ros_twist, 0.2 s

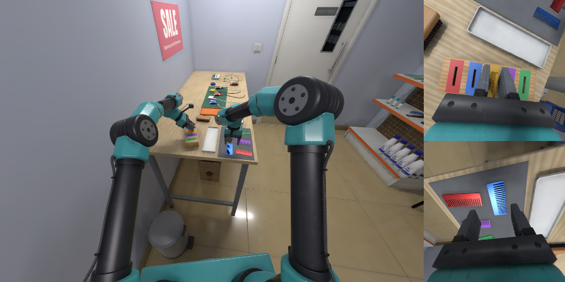R 652 -182 75, 0 0 -100, 22 97 0, 60. L 809 51 86, 4 -67 -74, -100 -6 0, 20. Camera 53 -8 626, 74 -7 -67, -9 -100 0

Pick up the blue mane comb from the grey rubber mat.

right_twist: {linear: {x: 0.000, y: 0.000, z: 0.000}, angular: {x: 0.00, y: 0.00, z: 0.00}}
right_gripper: {position: 0.060}
left_twist: {linear: {x: 0.000, y: 0.000, z: 0.000}, angular: {x: 0.00, y: 0.00, z: 0.00}}
left_gripper: {position: 0.021}
